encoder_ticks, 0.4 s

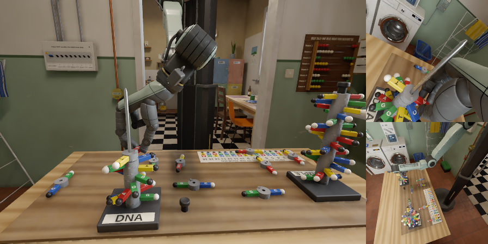R joints -54 36 61 -39 -110 102, 528 394 167, 3 -4 -100, 53 -85 5, 10, tips 19 40 148, 31 70 149, 8 70 150, -14 51 68. Torso joints 831. Base. Camera 742 772 342, -68 -69 -26, -72 70 1
1432,2462,2746,1600,795,3214,10,19,40,148,31,70,149,8,70,150,-14,51,68,831,0,0,2048

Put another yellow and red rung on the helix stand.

1433,2461,2749,1600,794,3211,10,19,40,148,31,71,149,8,71,150,-14,51,68,831,0,0,2048
